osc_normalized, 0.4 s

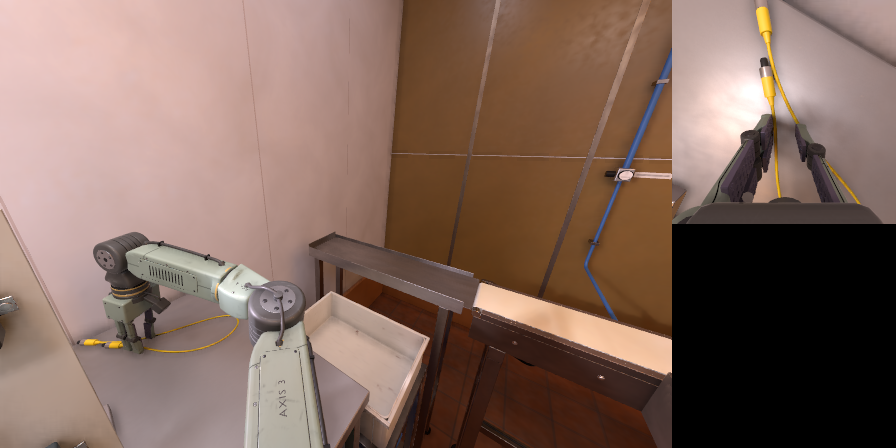R 825 247 902, 10 14 -98, 84 -54 0, 29. Base. Head -22 19. Camera 242 -36 1354, 87 -36 -33, -38 -92 0

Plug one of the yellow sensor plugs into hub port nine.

[-0.033, 0.118, 0.006, 0.001, 0.005, -0.402, 0.52, 0.000, 0.000, 0.000, 0.000, 0.000]
